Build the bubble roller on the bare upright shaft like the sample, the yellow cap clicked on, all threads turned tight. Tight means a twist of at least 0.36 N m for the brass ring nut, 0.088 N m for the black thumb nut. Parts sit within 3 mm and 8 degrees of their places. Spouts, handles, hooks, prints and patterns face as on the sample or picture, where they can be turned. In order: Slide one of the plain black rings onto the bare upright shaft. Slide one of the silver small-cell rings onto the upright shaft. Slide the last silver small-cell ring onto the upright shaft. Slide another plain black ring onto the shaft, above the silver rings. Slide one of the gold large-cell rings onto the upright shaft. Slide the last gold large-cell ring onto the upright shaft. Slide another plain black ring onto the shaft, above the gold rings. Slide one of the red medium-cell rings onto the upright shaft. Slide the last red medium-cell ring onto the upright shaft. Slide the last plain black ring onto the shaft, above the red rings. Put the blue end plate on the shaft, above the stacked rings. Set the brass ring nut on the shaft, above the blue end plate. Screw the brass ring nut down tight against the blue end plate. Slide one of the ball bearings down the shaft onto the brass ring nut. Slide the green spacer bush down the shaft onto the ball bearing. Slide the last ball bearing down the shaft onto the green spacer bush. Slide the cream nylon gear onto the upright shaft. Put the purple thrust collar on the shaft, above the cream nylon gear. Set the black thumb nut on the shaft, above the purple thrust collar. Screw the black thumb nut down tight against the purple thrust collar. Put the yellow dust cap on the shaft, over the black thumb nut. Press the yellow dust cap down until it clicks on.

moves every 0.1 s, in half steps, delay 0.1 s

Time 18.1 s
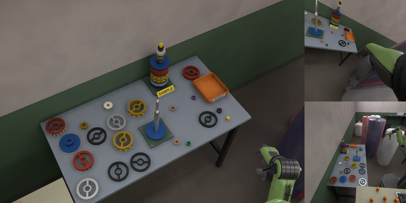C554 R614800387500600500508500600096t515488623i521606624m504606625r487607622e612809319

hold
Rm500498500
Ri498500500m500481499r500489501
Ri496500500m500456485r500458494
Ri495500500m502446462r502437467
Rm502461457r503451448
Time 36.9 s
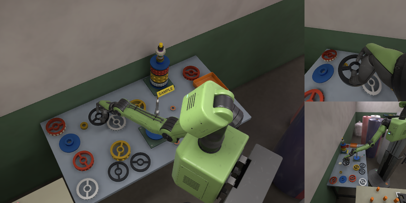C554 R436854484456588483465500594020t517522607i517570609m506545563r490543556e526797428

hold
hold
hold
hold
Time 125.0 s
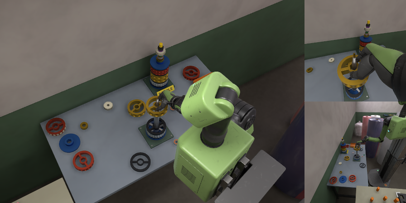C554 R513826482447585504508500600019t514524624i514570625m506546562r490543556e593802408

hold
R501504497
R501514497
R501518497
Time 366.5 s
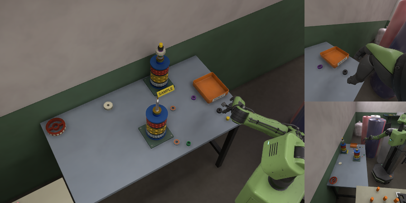C554 R607850495474590535563489577070t515506624i523590626m506592625r490541566e672833436

R434528524490464491500t500506500i500490500m500488500
R432530525492464490500t500504500i500495500m500495500
R430530525492464488500i500497500m500495500
R430530525494464487500t501506499i500496499m500497499r500500499
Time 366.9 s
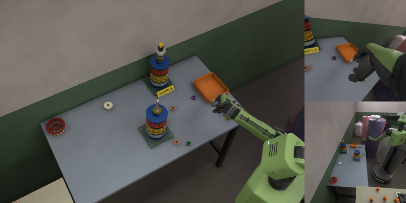C554 R593857500474594521540490591050t515515624i523579626m506580625r490541566e659841434

R428532524494466489500t500501500i500499500m500498500r500499500
R428534524494466487500t501507499i500496499m500496499r500500499
R428532524496464487500t500498500i500501500m500500501r500500501
R427532522496464487500
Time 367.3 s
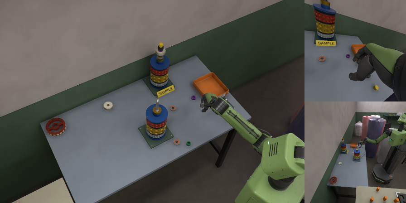C554 R577864505479597510513493599040t515520624i523575625m506576625r490540565e642846434

R427534522496466487500
R427534522497466486500
R427534522497466486500
R429534522497466484500
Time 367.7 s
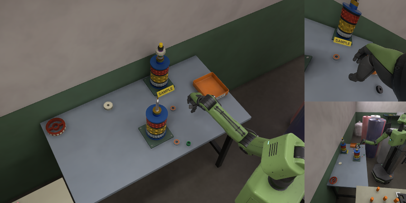C554 R561872510488599502486496599046t515516624i523577625m506577626r490540566e625845435

R433536520499466484500
R439536520499468485500
R456534519500474487500
R473528515501480489500
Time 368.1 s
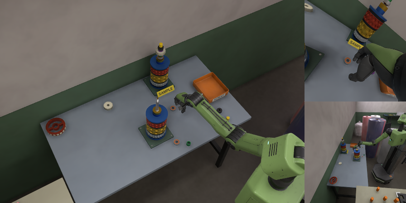C554 R547880514500600499462501592046t515516624i523577625m506578626r490540566e609839438

R488516508500488494500
hold
hold
hold
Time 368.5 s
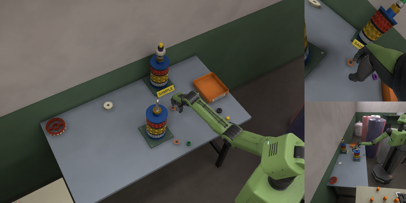C554 R545883516504600499455503589046t515516624i523577625m506578626r490540566e603835440

R500500500
R499500503
R489502516501502504500
R477508531502502506500
R475518532501500504500
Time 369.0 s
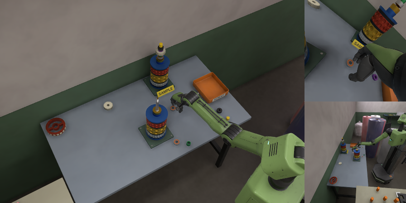C554 R544883518503600499456502590046t515516624i523577625m506578626r490540566e602834441

R480528523501500504500
R491532511501500504500
R497530503
R500526500500498500500
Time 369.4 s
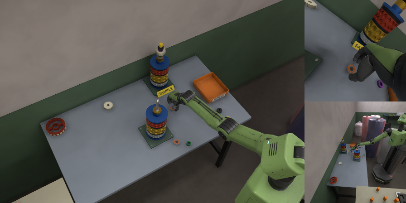C554 R540889523500600500456500590046t515516624i523577625m506578626r490540566e597827445

R500520500
R500510500
R500502500
hold
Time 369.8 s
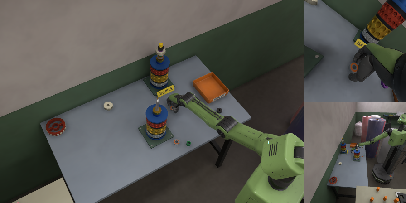C554 R540893523500600500455500589046t515516624i523577625m506577626r490540566e595824446

hold
Rt500508500i500492500m500491499
Rt500512500i500489500m500487499
Rt500511500i500489500m500488500
Rt500509500i500495500m500496500
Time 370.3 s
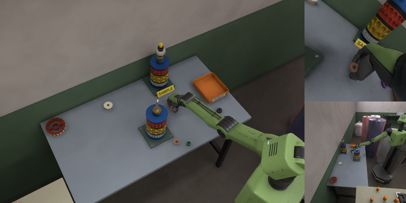C554 R540893523500600500455500589032t515523624i524570625m506570625r490540566e595824446

Rt500501499i500500499m500500499r500500499
Rt501506498i499498499m500498498r500500498
Rt501510497i499495499m500495498r500500497
Rt501511498r500500497
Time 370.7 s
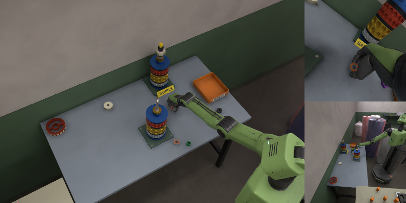C554 R540893523500600500455500589030t515524624i524568625m506568625r490540565e595824446

R500492500t501511498i499494499m500494498r500500497
R500478500m500493498r500500497
R500458500500502500500r500500497
R500436500500504500500r500500497
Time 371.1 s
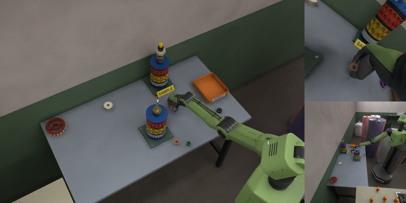C554 R540891523500600500455500589028t515525624i523568625m506568625r490540561e596826445

R496420495
R490408489501496497500m500494498r500501497
R484404482501492497500
R478406473501492497500
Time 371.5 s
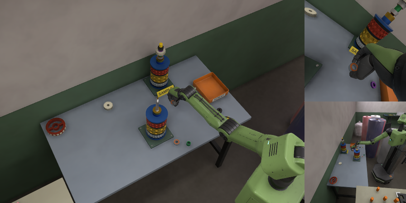C554 R539874522501600500455500590028t516524624i523568625m506567625r490541558e598828444

R475406468500492500500t500511497r500501499
R473408465500490500500
R473408465500490500500
R473410465498490501500
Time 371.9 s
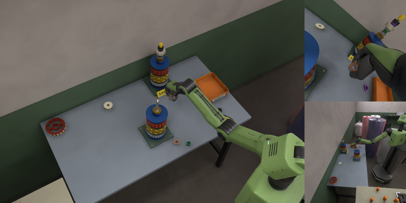C554 R534854515501600502450499586028t515524624i523568625m506567625r490542556e595827444

R473410463497488499500
R473408463500488500500
R475410464500488500500
R475410462498488501500
